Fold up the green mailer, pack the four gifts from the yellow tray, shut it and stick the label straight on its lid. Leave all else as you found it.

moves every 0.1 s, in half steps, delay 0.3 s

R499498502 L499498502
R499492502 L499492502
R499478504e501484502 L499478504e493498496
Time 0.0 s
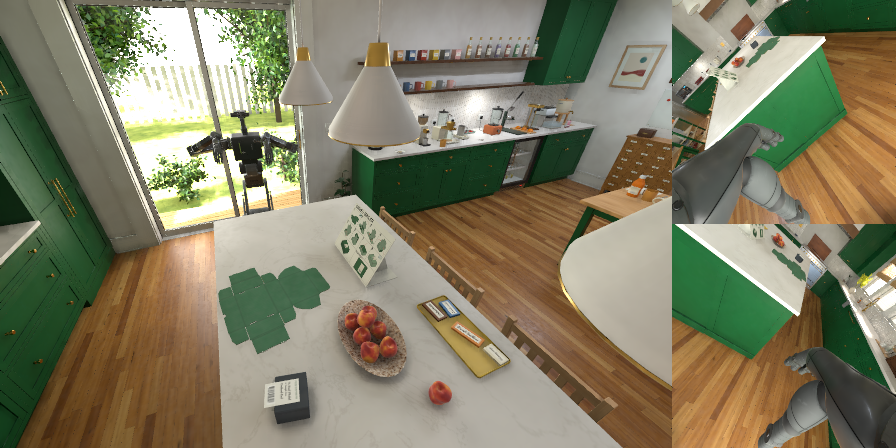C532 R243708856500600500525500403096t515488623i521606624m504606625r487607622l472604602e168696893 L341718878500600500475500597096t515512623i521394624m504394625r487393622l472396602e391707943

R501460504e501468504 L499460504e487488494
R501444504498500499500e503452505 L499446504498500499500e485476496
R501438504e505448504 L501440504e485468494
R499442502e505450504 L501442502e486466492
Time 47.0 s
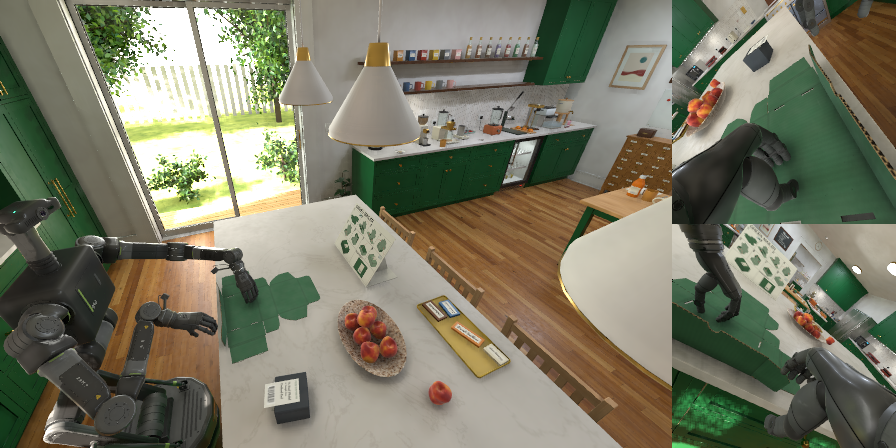C532 R362743434526596505594474523063t516509624i521586625m504586625r488586622l472588609e332730352 L385760493500600500439500580029t515477624i521434624m504432625r488430622l472428609e298714530

Lt500489498i500503500m500502500
hold
R505520495498506506500 Lt500491499i500501500
R511556484498516516500 Lt500493499m500499500
R514582479497520520500 Lt500495500i500499500
R518584486498516514500 Lt500496500m500498500
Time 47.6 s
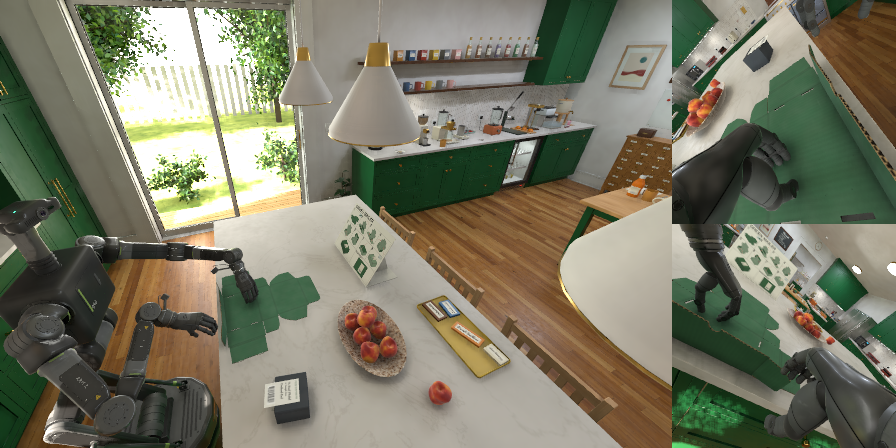C532 R362743434526596505594474523063t516509624i521586625m504586625r488586622l472588609e331730352 L385760493500600500439500580028t515476624i521434624m504433625r488430622l472428609e298714530

R530562498498504506500 Lt500497500
R546532505499490504500e508486488
R559510510498480508500 Lt500495500
R565498518499474512500 Lt500493499i500501500m500501500
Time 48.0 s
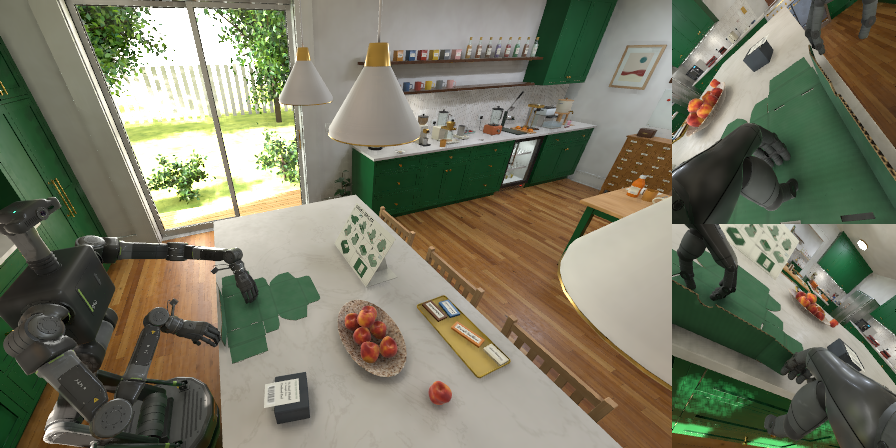C532 R364756431517599501598483514063t516509624i521586625m504586625r488586622l472588609e327734350 L385760493500600500439500580028t515476624i521433624m504432625r488430622l472428609e298714530

R558496531498472516500
R550496543496472515500
R537496554496478515500
R523498560496488515500
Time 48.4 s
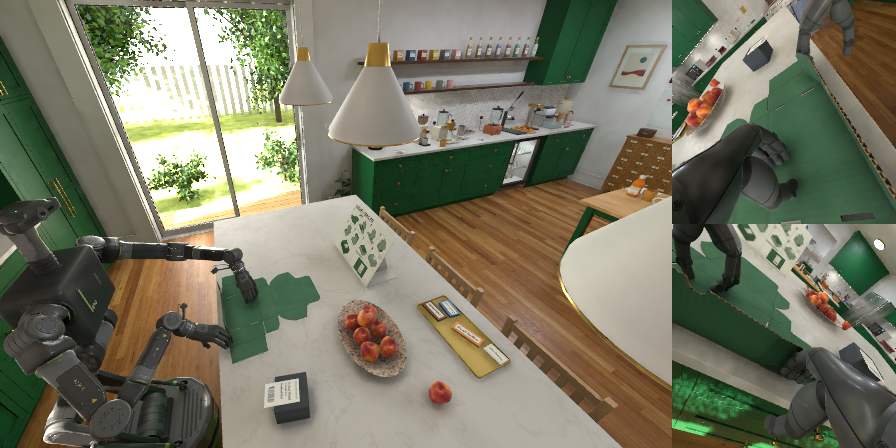C532 R371760432513599501597487521062t516509624i521586625m504586625r488586622l472588609e330730349 L385760493500600501439500580028t515476624i521433624m504432624r488430622l472428609e298714530

R508498552496496513500i501501500
R502500532
R501500511
Lt500494499
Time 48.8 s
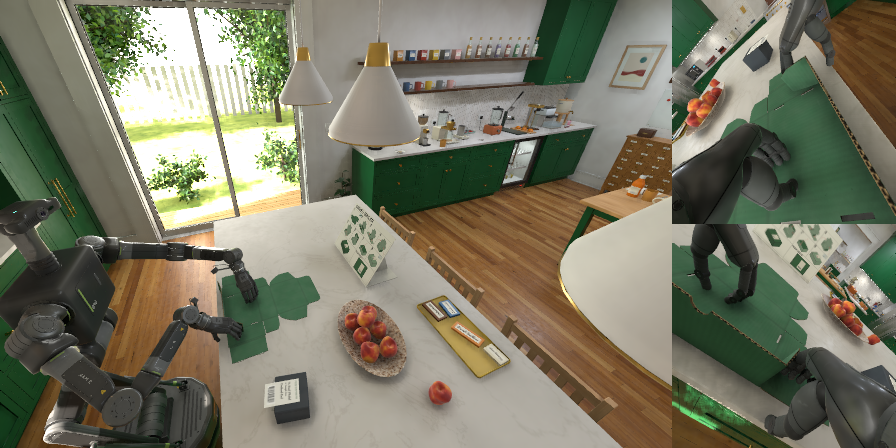C532 R380759441501600499593499538062t516509624i521585625m504586625r488586622l472588609e337728357 L385760493500600501439500580027t515476623i521434624m504433624r488430622l472428609e298714530

hold
R501500502t500503500i500498500m500497500r500497500l500497500
R502500515497500503500t500505500i500495500m500495500r500495500l500495500
R503498528496500505500m500495500r500495500l500495500 Lt500492499
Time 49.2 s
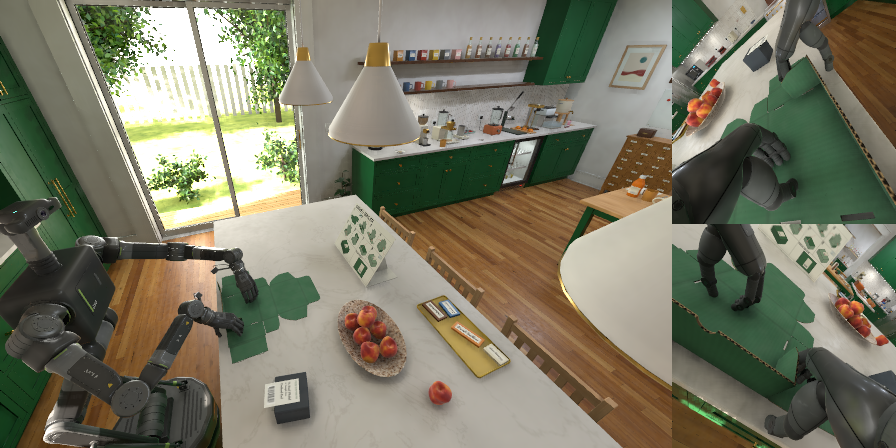C532 R380759445498600498593503538063t515508624i521586625m504586625r488586622l472588609e338728362 L385760493500600500439500580027t515476623i521433624m504433624r488430622l472428609e298714530

R500498535496500507500t499505500i500495500m500495500r500495500l500495500 Li500502500
R497498534496500507500t499504500i500495500m500495500r500495500l500495500 Lt500491499
R492500529t500504500i500495500m500495500r500495500l500495500
R489502524t500504500i500495500m500495500r500495500l500495500e505498518
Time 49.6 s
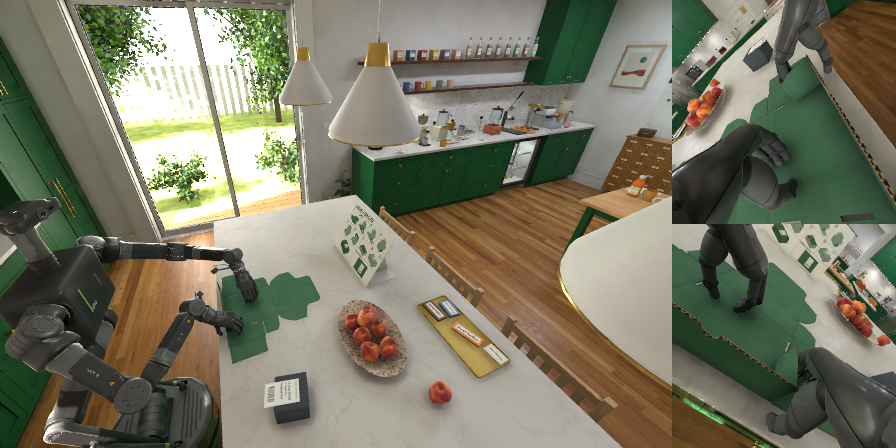C532 R380759447496600497593505538055t516512624i521582625m504581625r488581622l473583609e339728365 L385760493500600500439500580027t515476623i521434624m504433624r488430622l472428609e298714530

R488502520502500499500t500504500i500501500m500495500r500495500l500495500
R487502517503500497500t500504500i500501500m500495500r500495500l500495500 Lt500493499i500501500
R486502515501500496500t500504500i500502500m500495500r500495500l500495500 Lt500494499m500499500
R484502514501500496500t500504500m500495500r500495500l500495500
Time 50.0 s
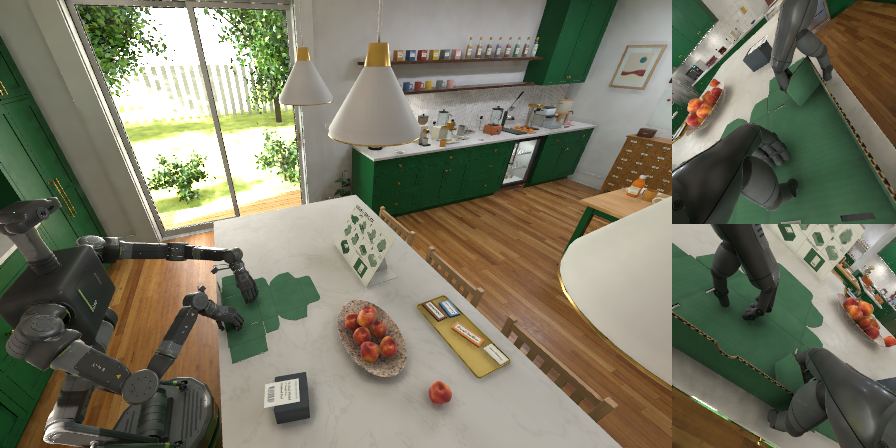C532 R378759453493600496592508537044t515517624i521576625m504576625r488576622l472577609e340728371 L385760493500600500439500580027t515476623i521434624m504433624r488430622l472428609e298714530

R486502513501498496500t500504500m500495500r500495500l500495500 Lt500495500i500500501
R489502509501500496500t500504500m500495500r500495500l500495500 Lt500493499i500501500
R490502506501500496500t500504500m500495500r500495500l500495500 Lt500491499i500502500m500501500
R490502506t500504500m500498500r500495500l500495500 Lt500492499i500501500
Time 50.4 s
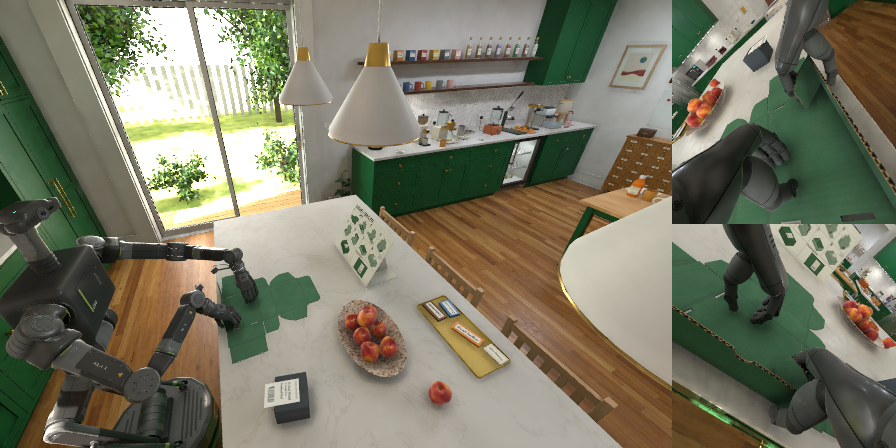C532 R375759456495600497593505537037t515521624i521578625m504569625r488569622l472571609e340729372 L385760493500600500439500580028t515476623i521434624m504432624r488430622l472428609e298714530

R491502504t500505500m500500499r500495500l500495500
R493502502501500498500t500505500m500501500r500495500l500495500 Lt500493499i500501500
R495502503t500505500r500495500l500495500 Lt500494499i500500501m500499500
R496502501t500504500r500495500l500494500 Lt500495500
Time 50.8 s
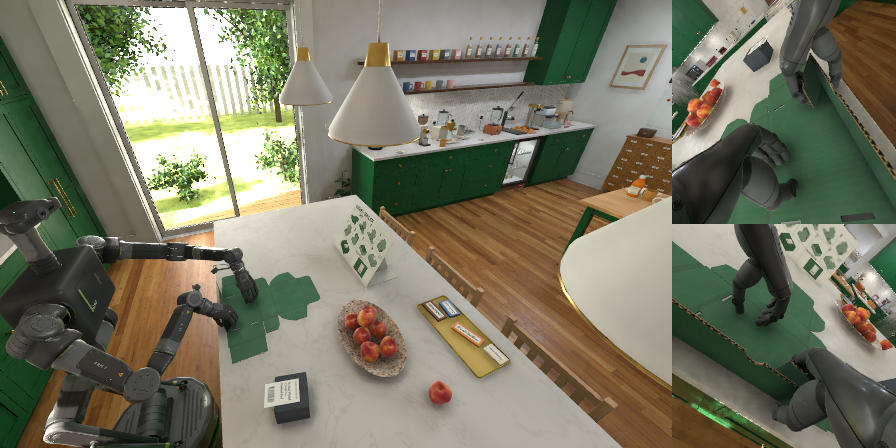C532 R373759457498600498593503538031t515525624i521578625m504565626r488564622l472565609e339730373 L385760493500600500439500580028t515476623i521434624m504432624r488430622l472428609e298714530

R498500501t500505500r500499500l500494500 Lt500496500i500499500
Rt500504500l501495500
Rt500504500 Lt500497500i500498500m500499501
Rt500505500 Lt500496500
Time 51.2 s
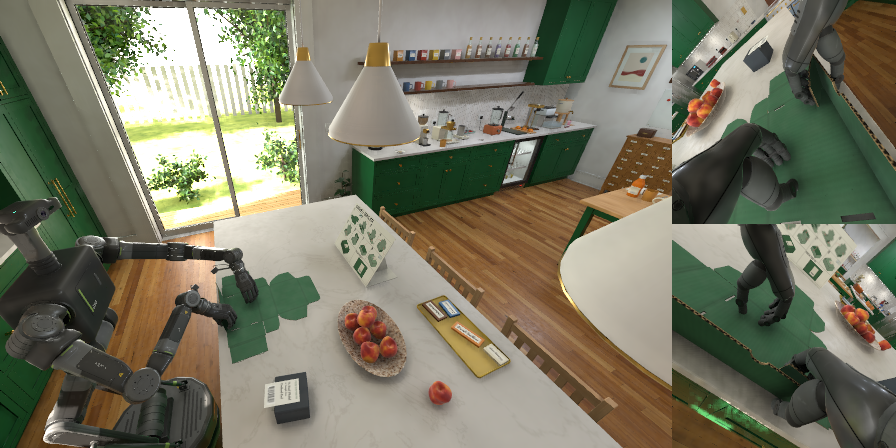C532 R371760457499600498593501538026t515532624i521578625m504566626r487558622l472558609e339730373 L385760493500600500439500580028t515476624i521434625m504432624r488430622l472428609e298714530

Lt500494499i500501500m500501500
Lt500493499
Rt501514494i500492499m500495498r500507499l500515500
Rt503528486i500484497m500491496
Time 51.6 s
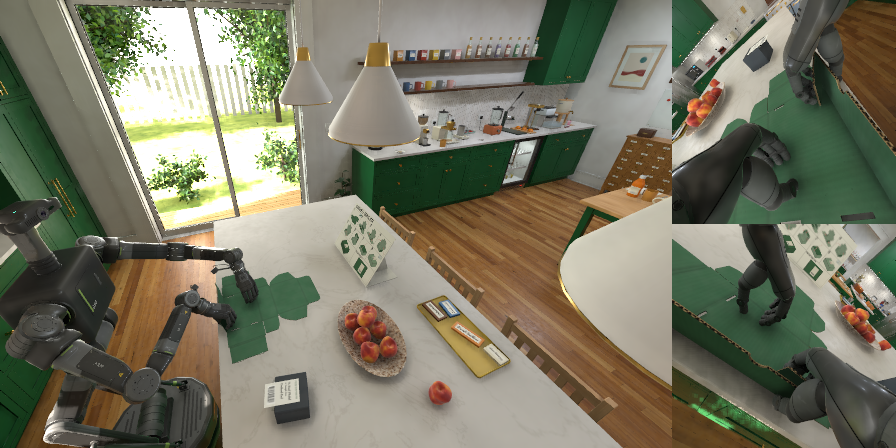C532 R371760457499600498593501538021t515536625i521578625m504566626r487559622l473553609e339730373 L385760493500600500439500580028t515476624i521434624m504432625r488430622l472428609e298714530

Rt505538478i499478495m501487495
R506498502502500501500t505532481i499485496r500501500
Rt505529483i500488496m501486495r501495499l500499500
Ri500487496
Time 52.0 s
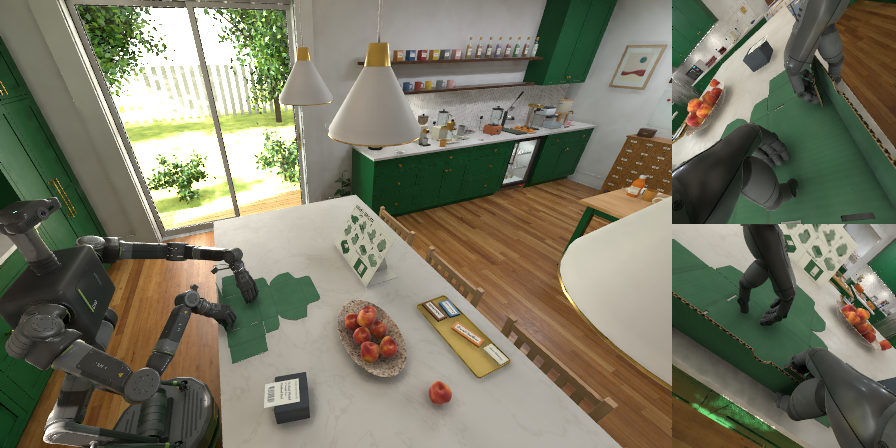C532 R371760457499600498593502538010t515543623i521570624m504564625r487564621l473564610e338730373 L385760493500600500439500580027t515476623i521434624m504432624r488430622l472428609e298714530

Rl500498500
Rm500485494r500497499
hold
hold
